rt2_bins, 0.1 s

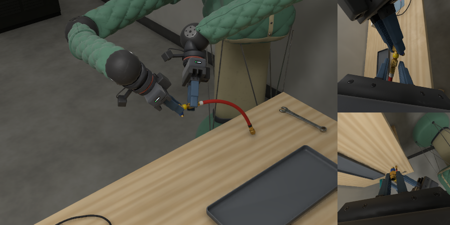R 805 -373 993, -18 63 -76, -96 -27 0, 15. L 792 -330 988, 80 -11 -59, -60 -17 -78, 27. Camera 1721 -398 1663, -80 0 -60, 4 100 -5

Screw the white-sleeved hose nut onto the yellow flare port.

0 128 128 128 128 128 128 255 129 128 129 119 160 127 192
